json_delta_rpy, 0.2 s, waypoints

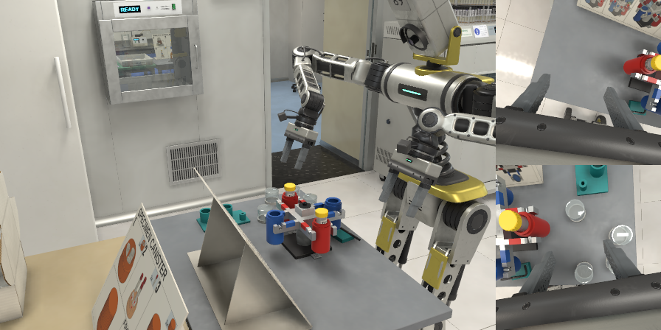R 394 -212 184, 40 6 -91, 11 -99 -1, 72. L 363 262 232, 42 2 -91, 6 -100 1, 80. Base. Camera 1055 1025 722, -35 -86 -36, -92 39 -3

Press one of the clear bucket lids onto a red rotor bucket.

{"right": {"position": {"x": -20.8, "y": -36.7, "z": -28.9}, "rotation": {"roll": -0.6, "pitch": 1.3, "yaw": -3.0}}, "left": {"position": {"x": 0.3, "y": 0.2, "z": 0.1}, "rotation": {"roll": 0.1, "pitch": 0.0, "yaw": 0.0}}}
